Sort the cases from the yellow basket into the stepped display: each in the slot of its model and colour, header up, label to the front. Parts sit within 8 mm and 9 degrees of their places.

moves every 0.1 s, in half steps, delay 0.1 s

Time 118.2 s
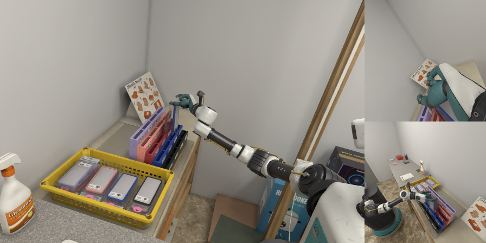C528 R507621537407522531526479594040t515518625i521542564m503604624r490538559l479538554e605646455

R502506496501500499500
R502508496
R502510496
R501508499
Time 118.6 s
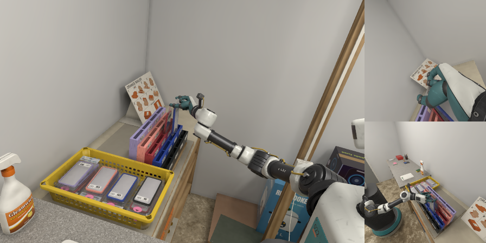C528 R507623536408523531526479594040t515518625i521542564m503604624r490538559l479538554e606647455

R501508499
R502508496
R502508496
R502506496
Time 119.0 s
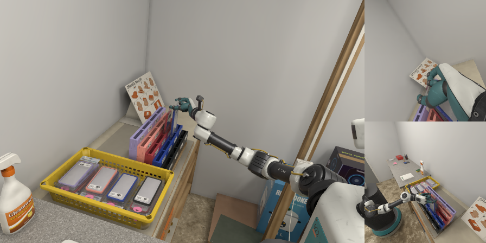C528 R507626537408523531526479594040t515518625i521542564m503604624r490538559l479538554e606647454

R503508497
R503508497
R503508497
R502508496
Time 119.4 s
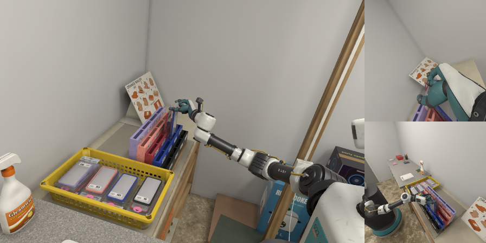C528 R507628537408523531526479594040t515518625i521542564m503604624r490538559l479538554e606648454

R500506494
R500504492
R502502493499500501500
R501502499496500501500
